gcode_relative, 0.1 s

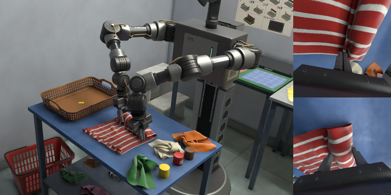R 533 -123 42, -2 27 -96, -99 14 6, 59. L 592 41 32, -21 3 -98, -97 13 21, 2. Base. Camera 1591 918 947, -67 -58 -47, -68 73 7

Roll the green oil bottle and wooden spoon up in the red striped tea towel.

T1 G91 G1 X1.8 Y-0.1 Z-1.1 A0.4 B2.5 C0.0 S48.9
T2 G91 G1 X0.0 Y0.0 Z0.0 A0.0 B0.0 C0.0 S3.5
